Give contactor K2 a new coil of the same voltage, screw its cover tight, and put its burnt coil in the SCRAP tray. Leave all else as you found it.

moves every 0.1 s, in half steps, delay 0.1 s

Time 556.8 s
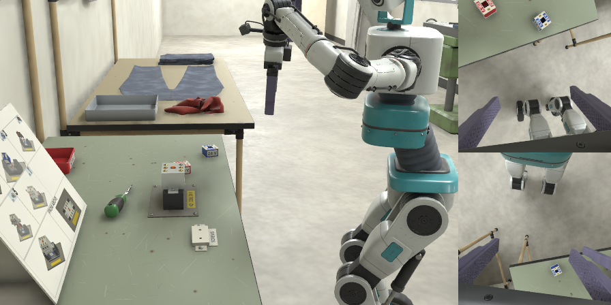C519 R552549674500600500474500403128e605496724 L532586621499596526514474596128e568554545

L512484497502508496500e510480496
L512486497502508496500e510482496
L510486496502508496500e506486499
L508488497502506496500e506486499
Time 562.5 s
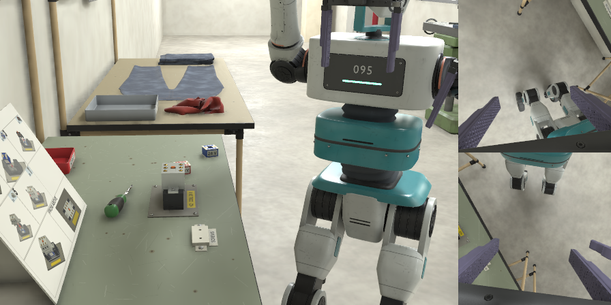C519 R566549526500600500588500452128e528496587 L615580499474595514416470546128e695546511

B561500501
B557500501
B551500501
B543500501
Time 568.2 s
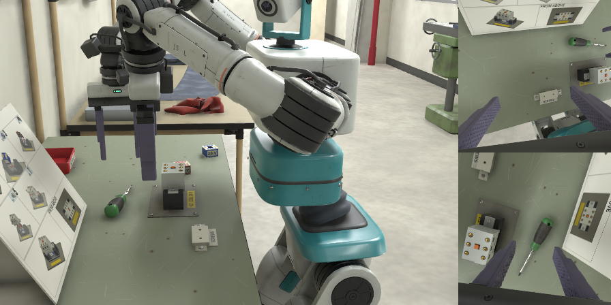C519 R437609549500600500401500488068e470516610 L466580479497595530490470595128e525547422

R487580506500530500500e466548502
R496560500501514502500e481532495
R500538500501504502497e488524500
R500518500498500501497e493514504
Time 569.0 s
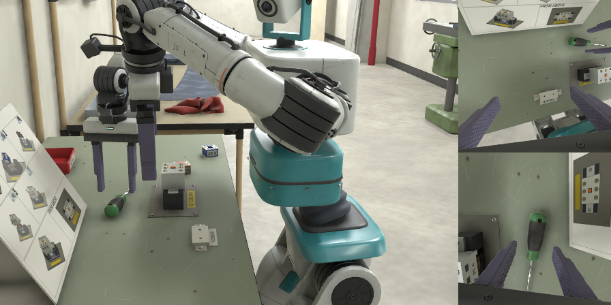C519 R435626550500600500400500509065e464525611 L466580479497595530490470595128e525546422

hold
R501512502
R501524502
R501534502e487524498
R498538501e483534503
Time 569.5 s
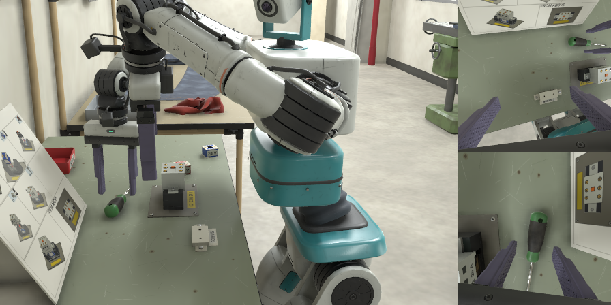C519 R435630550500600500400500509065e462528611 L466580479497595530490470595128e525546422

R498534501e486528504
R501524502500500500460
R501510502500500500460
R500504500500500500460
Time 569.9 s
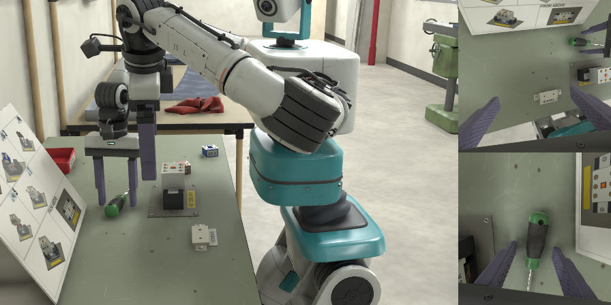C519 R435636550500600500400500509064e460532611 L466580479497595530490470595128e525546422

R500500500500500500460
R500500500500500500467
hold
R500496500 L499500503500500500496
R500482500 L497498518503500501500
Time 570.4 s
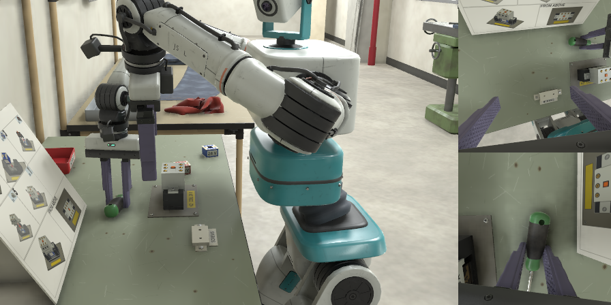C519 R435636550500600500400500509031e460532611 L466580479497595530490470595128e525546422

R500464500 L496496540506500501486
R502442503 L493492568510500501500
R504422507497498499500 L489490592514500500489
R518416517485496498500 L487488604517502501500e462480519
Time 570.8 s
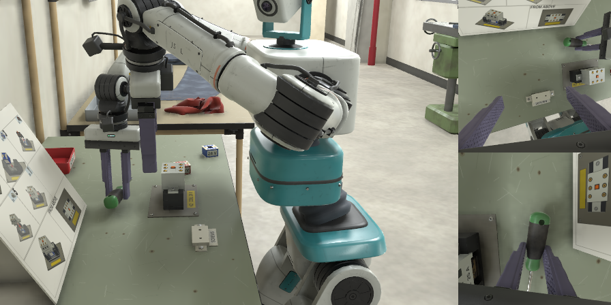C519 R435626551500600499400500508031e463526615 L465578491496594535490465593104e519544424

R531418530470494497500 L487488609518502503489
R540426541457490496500 L488486613518500503500
R546434547450488496500e551514666 L487486612518500503490
R548436550448488497500e564538665 L487488609518500503500
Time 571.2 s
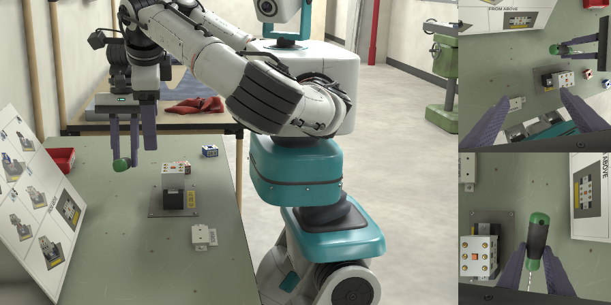C519 R442609558502596474400502502031e472524646 L462576515496588547491453588083e509540430

R548434550450490498500 L487488609520500502489
R546438547451490500500 L487486609520500502500e451486539
R540444541452490499500 L486486607518500503491e453486541
R531458530466492498500 L488486602517500504500e454490543
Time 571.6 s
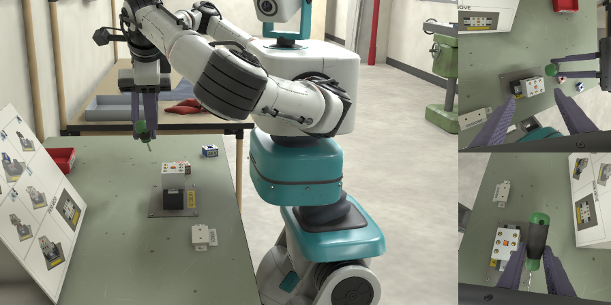C519 R453595569505579439400501493031e490539676 L460573540495581558492441581062e498537438

R517474520481496500500 L487488593515500502496e458492542
R508488509493498500500 L490492567511500503500e471492532
L494496544506500501500e480494524
R500500500 L498498520503500501500
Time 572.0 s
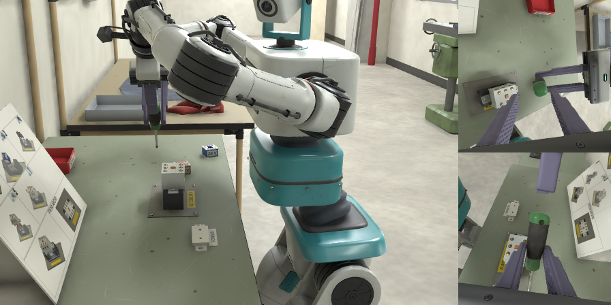C519 R456589573507571429400500490031e495544681 L458571558494575565493434575058e491535447

hold
hold
L500500500
hold
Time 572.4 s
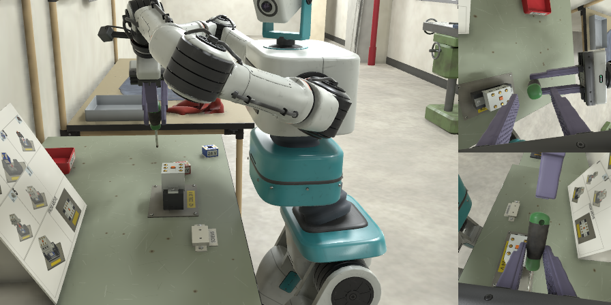C519 R456589572507571430400500490031e495544681 L457571559494575566493434574058e490535447

L499506506
L498514513
L498526523
L498536532
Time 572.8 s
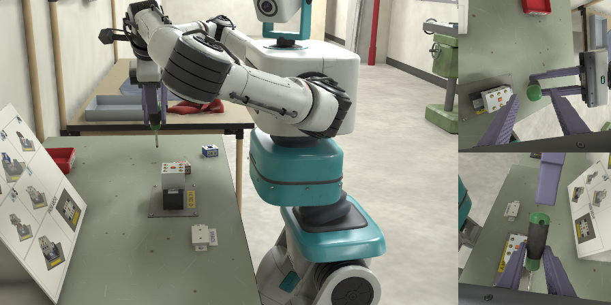C519 R456590572507571430400500490031e495544681 L457574562494575566493434575058e488536449

L496540535
L496540535e481502523
L498536532
L499526524
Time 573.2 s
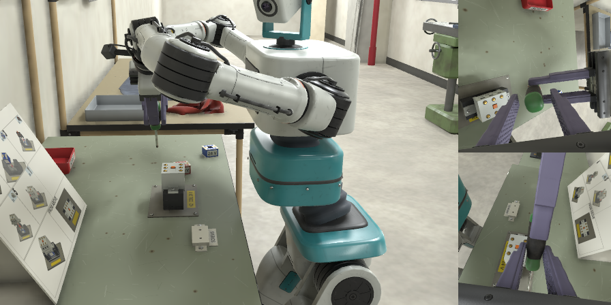C519 R456590573507571430400500490031e495544681 L457583570494575566493434575058e484537454

L500516514
L499506506
hold
hold
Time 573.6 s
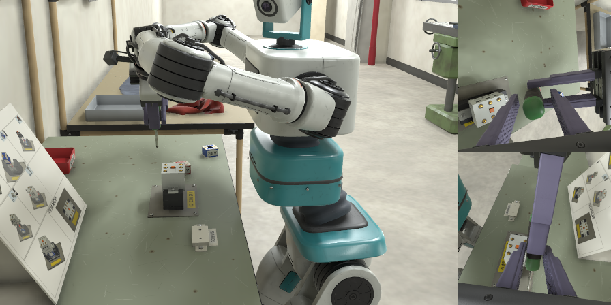C519 R456590572507571430400500490031e495544681 L456585572494575566493434575058e483538456

L499500498502500499460
L499500498500500500460
L500500500500500500460
hold
L500500500500500500460
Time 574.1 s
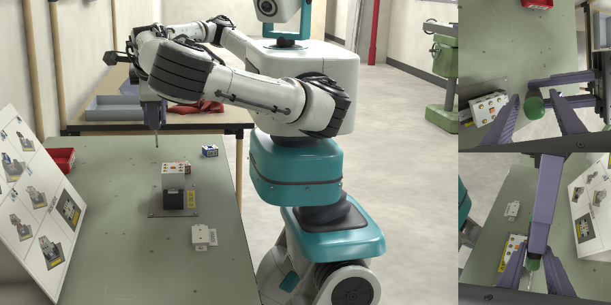C519 R456590573507571430400500491031e495544681 L456585572494575566493433574032e483538455

L500498500500500500490
L500498500500500500490
L500498500500500500490
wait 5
R500502500500500500527
hold
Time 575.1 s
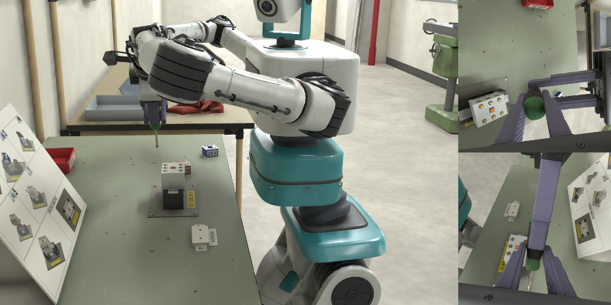C519 R456589572507571429400500491031e495544681 L456585572494575566493434575029e483538455

hold
L500500500
hold
hold
R500494504
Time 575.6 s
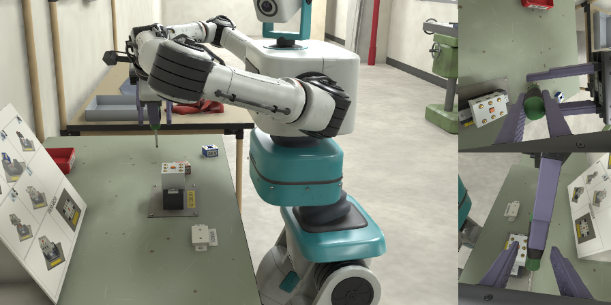C519 R456590573507571429400500491058e495544681 L456585572494575566493434574029e483538455

R499488510
R498478520
R497470530
R488470538
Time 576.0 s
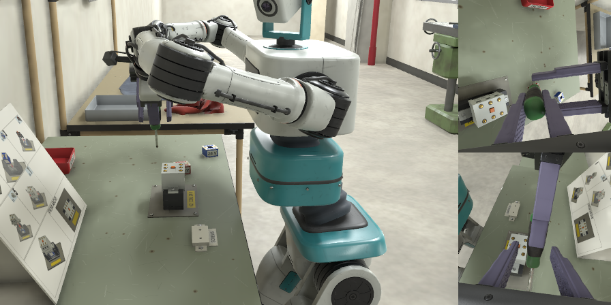C519 R456587575507571429400500491058e497544682 L456585572494575566493434574029e483538455

R474478545504500500500
R459500540513500502500 L506494501485504502500
R446528526523500502500 L514486503458512505500
R440546521532500502500e451460459 L526474512437520504500e488402629
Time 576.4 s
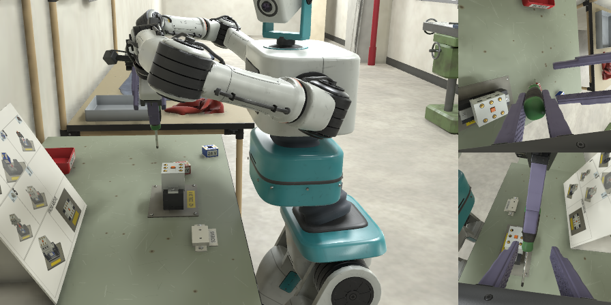C519 R449584584506575434400500491058e496543681 L457584572495580559495441580029e481532463

R437550520537500503500 L539456518422524503500e502394675
R437548520538502505500 L544464518427524503500e512424676
R439548519538502505500 L536500513443520500500e513466638
R439548519538502505500 L519530505466512498500e506496581
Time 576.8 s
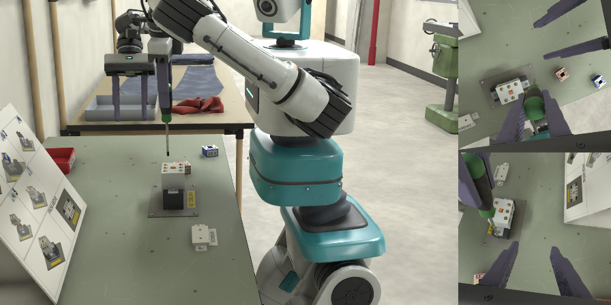C519 R435595589505590457400501491058e483534669 L466577575499600510512491599029e483515499

R439546519538502505500 L506538501e496510531
R443540519536500506500 L500528500e494510501
R452534518536500506500 L500512500
R465526515532502506500
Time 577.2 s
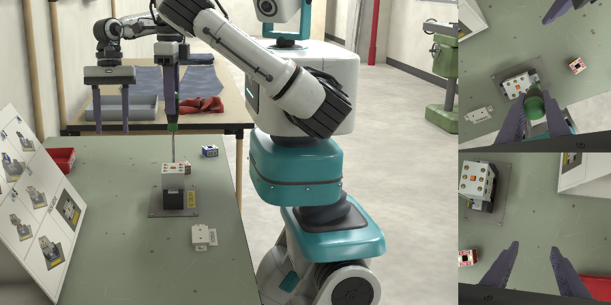C519 R422604593502599484400501491058e473529654 L467584575500600499516500599029e482517502

R476516510524500504500
R485510507513500502500
R495504503506500501500
hold
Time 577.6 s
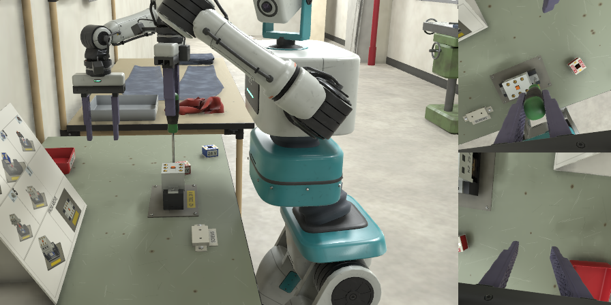C519 R417608595500600500400500492058e470528648 L467584576500600500516500599029e482517502

hold
hold
L499502503
L499504503
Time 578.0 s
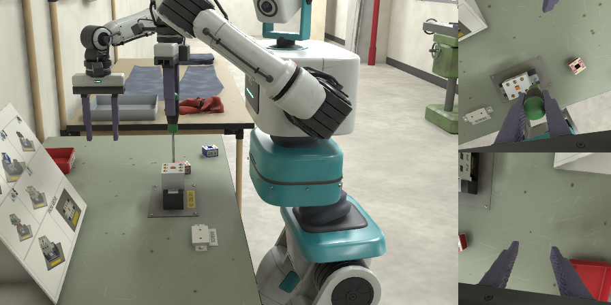C519 R417608595500600500400500492058e470528648 L467584576500600500516500599029e482517502

L499506503
L501508502
L500512500
L500512500
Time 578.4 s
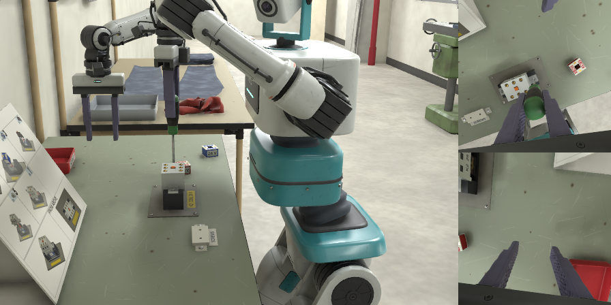C519 R418608595500600500400500492058e470528648 L467586576500600500516500599029e481518503

L500508500
hold
hold
L500506500500456500500e507488500
L500506500500412500500e518476503
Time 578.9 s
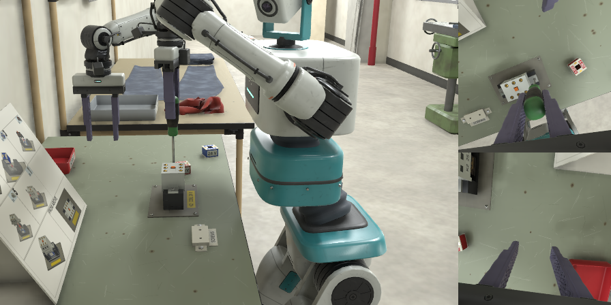C519 R418608595500600500400500492058e470528648 L467586576500600500502500600029e482517503

L500506500500396500500
L501506502500394500500e524472509
L501506502500394500500
L501506502500394500500e527470514
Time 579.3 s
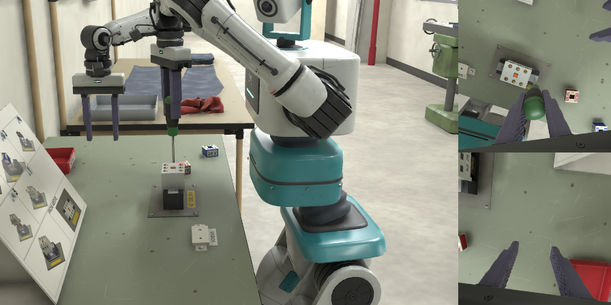C519 R418608595500600500400500492058e470528648 L467586576500600500430500571029e487511504

L501506502500396500500e517482508
L501506502500396500500
L499506503500394500500e504496502
L498506501500394500500e496504498
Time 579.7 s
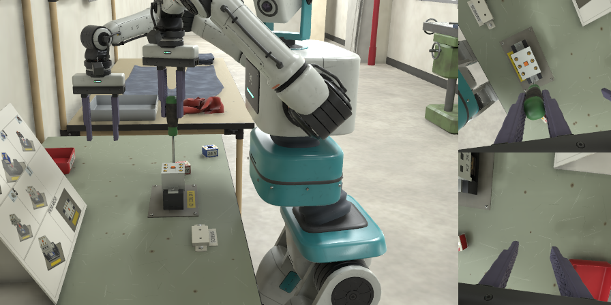C519 R418608595500600500400500492058e470528648 L467586576500600500400500500029e490508506

L498506501500394500500e495504496
L500506500501394502500e498502497
L500506500501394502500e499500498
L498506501500394500500e497502499
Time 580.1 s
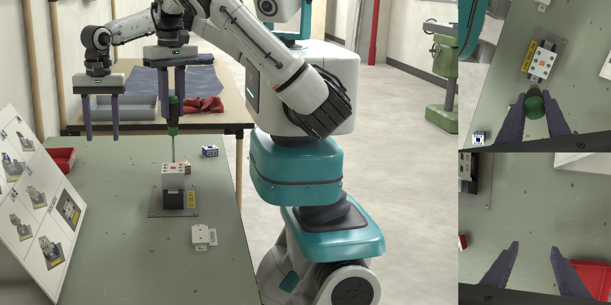C519 R418608595500600500400500492058e470528648 L467586576499600500431500428029e490508506

L498506501502394499500
L500506500501394502500e504498500
L500506500501394502500e496504498
L498506501500396500500e494504499
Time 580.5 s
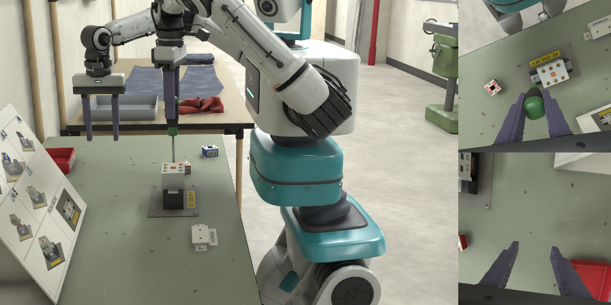C519 R418608595500600500400500492058e470528648 L467586576499600500504500400029e490508506

L497506499500394500500e497502499
L500506500501394502500e499502498
L500506500501394502500e498502497
L500508500500394500500
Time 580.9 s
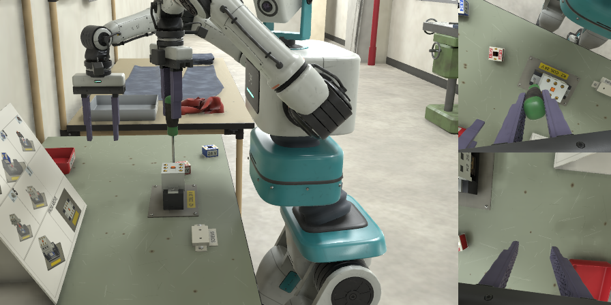C519 R418608595500600500400500492058e470528648 L467586576500600500574500433029e490508506

L500508500500394500500
L500508500500402500500
L500508500500440500500
L500508500500478500500
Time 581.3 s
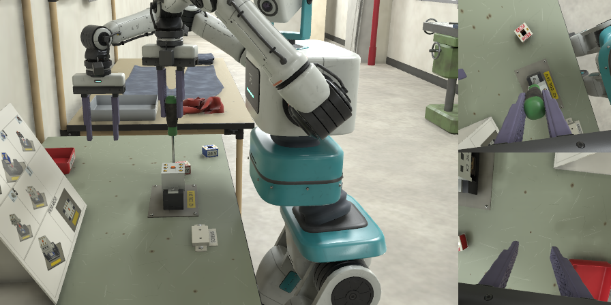C519 R418608595500600500400500492058e470528648 L467586576500600500600500490029e493505507

hold
hold
L500498500500508500500
L502492499500522500500
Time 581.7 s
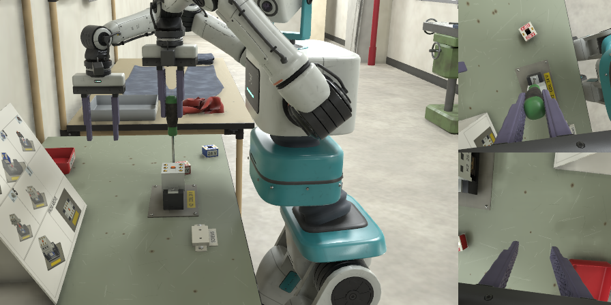C519 R418608595500600500400500492058e470528648 L467586576500600499600500492029e494505508

L500490500500554500500e490506492
L500496500500586500500e481516488
L500500500500598500500
L498500501500600500500
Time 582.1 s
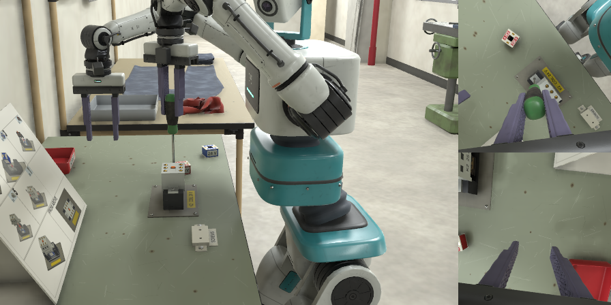C519 R418608595500600500400500492058e470528648 L467585576500600500580500440029e489508505

L500498500500602500500e475526490
L501498502500602500500
L501500502500602500500e477526493
L500502500499602498500
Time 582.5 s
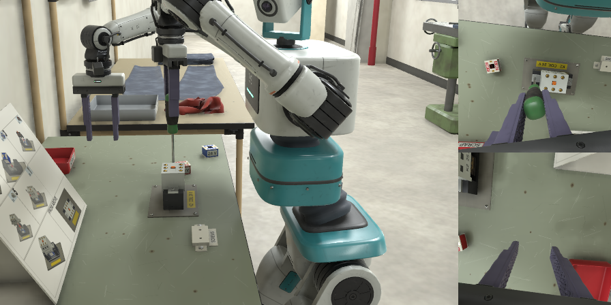C519 R418607595500600500400500492058e470528648 L467585576499600500514500401029e484515503

L500500500499602498500e481528495
L501500502500602500500
L501500502500602500500e483526496
L500500500500602500500
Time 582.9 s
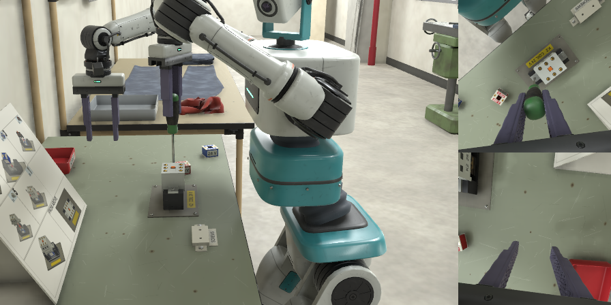C519 R418608595500600500400500492058e470528648 L467585576500600500440500420029e479521502

L500500500500602500500e485524498
L500500500500602500500
L502500499500602500500
L501500502500602500500e489522502
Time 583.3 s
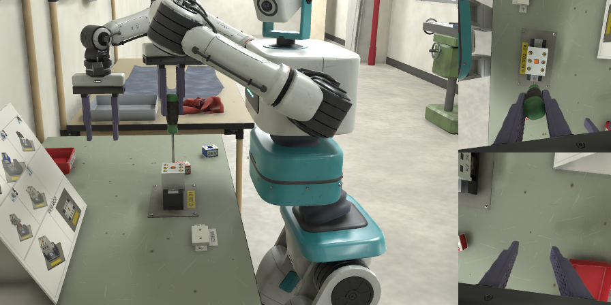C519 R418608595500600500400500492058e470528648 L467585576500600501401500486029e476527502

L500500500500602500500
L500500500500602500500
L500500500500602500500e493520504
L502500499500602500500
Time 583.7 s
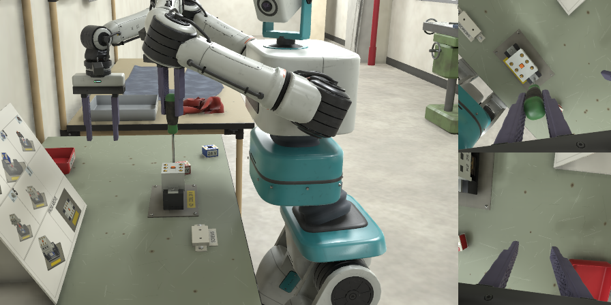C519 R418608595500600500400500492058e470528648 L467585576500600500420500560029e474532503

L502500499500602500500e495512503
L499500498500602500500e502494499
L500500500500602500500
L500500500500594500500e500500500
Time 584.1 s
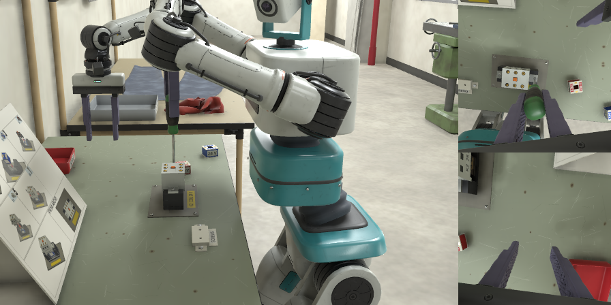C519 R418608595500600500400500492058e470528648 L467585576500600500486500599029e473534503

L500506500500558500500e503492498
L500510500e504490495
L500508500500502500500e502494496
L500504500
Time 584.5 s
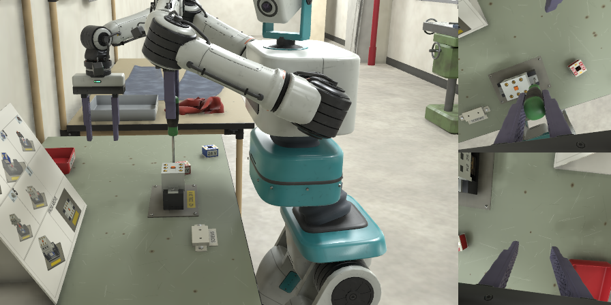C519 R418608595500600500400500492058e470528648 L467586576500600500512500599029e474532503

hold
hold
L500504500500456500500
L500504500500412500500e507484496
L500504500500396500500
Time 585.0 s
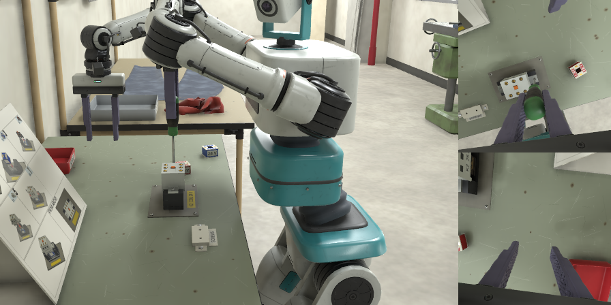C519 R418608595500600500400500492058e470528648 L467586576500600500490500599029e475530502

L501504502500394500500e511476498
L501504502500394500500
L501504502500394500500e513476499
L501504502500394500500
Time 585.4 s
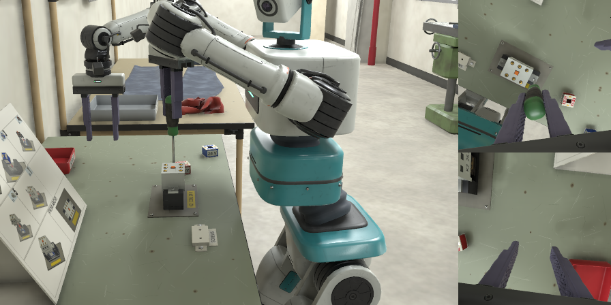C519 R418608595500600500400500492058e470528648 L467586576500600500422500562029e477525502

L501504502500394500500e515474502
L499504503500394500500
L498504501500394500500e518472503
L500504500500396500500
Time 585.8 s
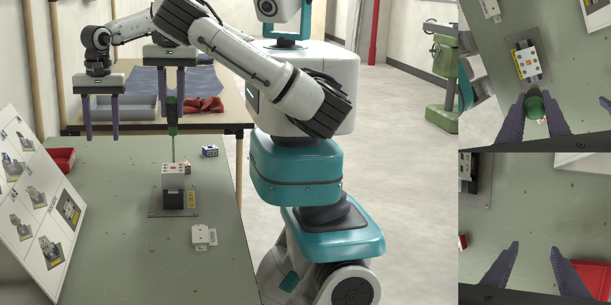C519 R418608595500600500400500492058e470528648 L467586576500600500401500487029e481519502

L500504500500396500500e521470503
L501504502500394500500
L501504502500394500500e525470510
L501504502500394500500
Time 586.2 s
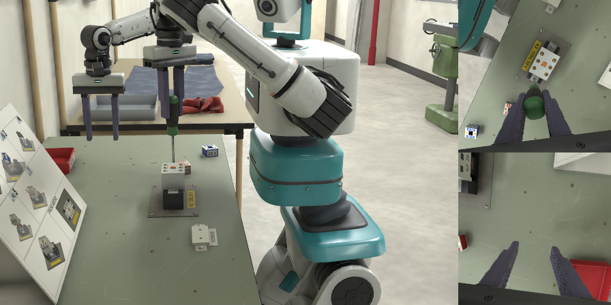C519 R418608595500600500400500492058e470528648 L467586576500600500440500420029e486512504

L500504500500394500500e526472512
L500504500500396500500e520480509
L500504500500396500500e509492504
L500504500500394500500e502498503
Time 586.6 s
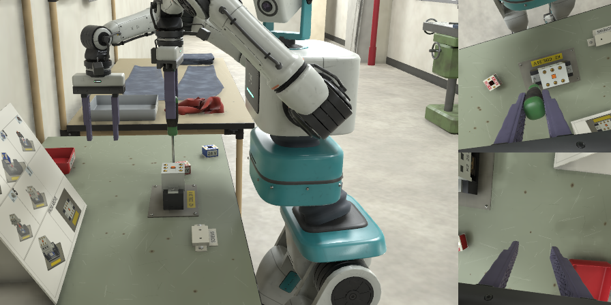C519 R418608595500600500400500492058e470528648 L467586576500600500514500401029e490508506

L500506500500394500500e501500502
L500506500500394500500e501498502
L501506502498396501500e501500502
L503506501498396501500
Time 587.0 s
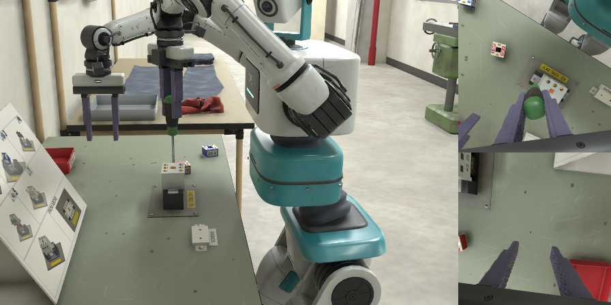C519 R418607595500600500400500492058e470528648 L467586576500600500581500442029e490508506

L502504499500404500500
L502498499500446500500
L500492500500498500500
L500490500500550500500
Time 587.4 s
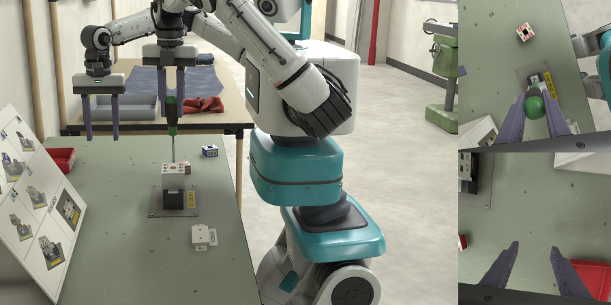C519 R418608595500600500400500492058e470528648 L467586576500600499599500489029e493506507

L500494500500586500500e478518488
L498500501500598500500
L498500501500600500500e475526490
L500500500500602500500
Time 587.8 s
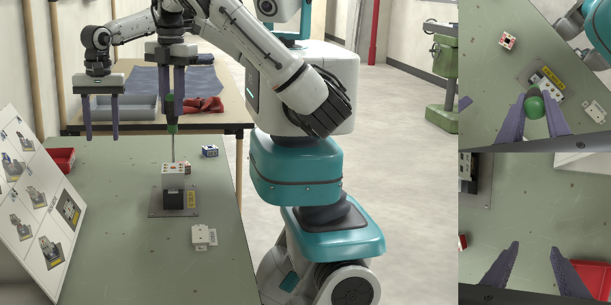C519 R418608595500600500400500492058e470528648 L467585576499600500580500440029e489509505

L500500500500602500500
L500500500499602498500e478526495
L500500500499602498500
L501500502500602500500
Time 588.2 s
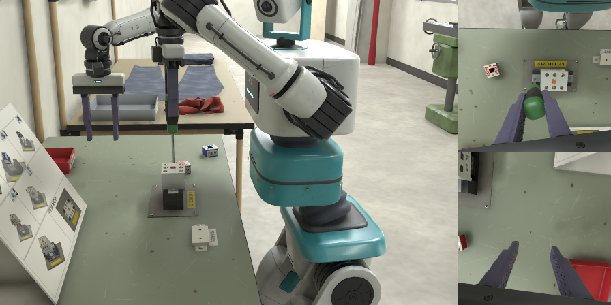C519 R417608595500600500400500492058e470528648 L467585576500600500504500400029e482517503

L500500500500602500500e483526496
L500500500500602500500
L501500502500602500500e490514499
L500500500500602500500
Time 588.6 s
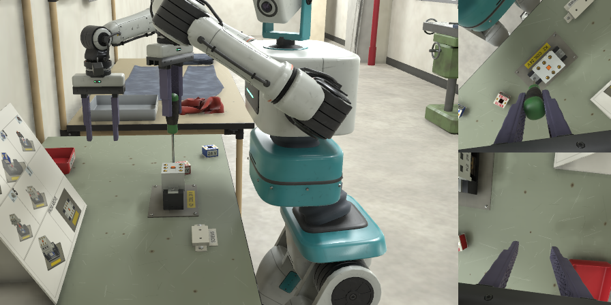C519 R418608595500600500400500492058e470528648 L467585576500600500432500427029e479522502

L500500500500602500500e488520500
L500500500500602500500
L500500500500602500500
L502500499500602500500e489522502
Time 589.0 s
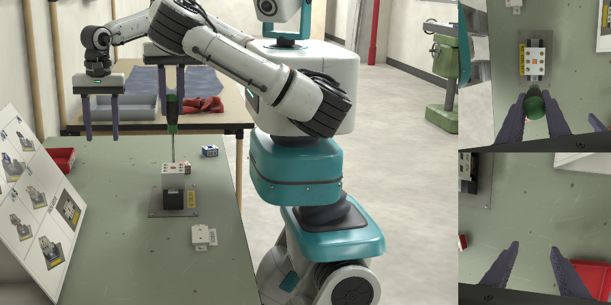C519 R418608595500600500400500492058e470528648 L467585576500600500400500496029e476528502

L502500499500602500500
L501500502500602500500e492520503
L500500500500602500500
L500500500500602500500e493518504
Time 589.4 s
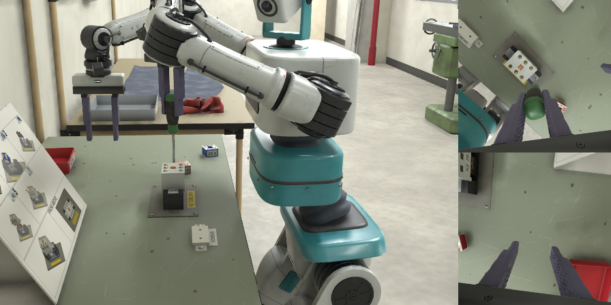C519 R418608595500600500400500492058e470528648 L467585576500600500427500568029e474532503

L500500500500602500500e500500500
L500498500500602500500e502494499
L499500498500594500500
L500508500502558499500
